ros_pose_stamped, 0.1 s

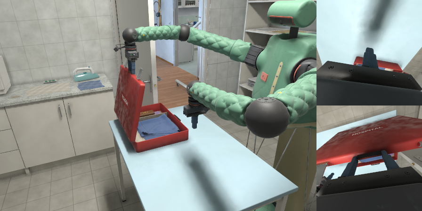R 861 -343 436, 5 1 -100, 17 -99 0, 70. L 583 23 203, 0 0 -100, 99 17 0, 0. Base. Camera 957 1034 808, -16 -90 -41, -98 20 -4
right_pose: {position: {x: 0.8614, y: -0.3429, z: 0.4361}, orientation: {x: -0.996, y: -0.084, z: -0.024, w: 0.003}}
right_gripper: {position: 0.0700}
left_pose: {position: {x: 0.5829, y: 0.0232, z: 0.2034}, orientation: {x: 0.646, y: 0.763, z: -0.001, w: 0.003}}
left_gripper: {position: 0.0000}
base: {forward: 0.0000, left: 0.0000, turn_left: 0.000}

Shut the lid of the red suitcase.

right_pose: {position: {x: 0.8335, y: -0.3484, z: 0.4282}, orientation: {x: -0.996, y: -0.084, z: -0.032, w: 0.002}}
right_gripper: {position: 0.0598}
left_pose: {position: {x: 0.5835, y: 0.0233, z: 0.2029}, orientation: {x: 0.646, y: 0.763, z: -0.001, w: 0.003}}
left_gripper: {position: 0.0004}
base: {forward: 0.0001, left: 0.0001, turn_left: 0.000}
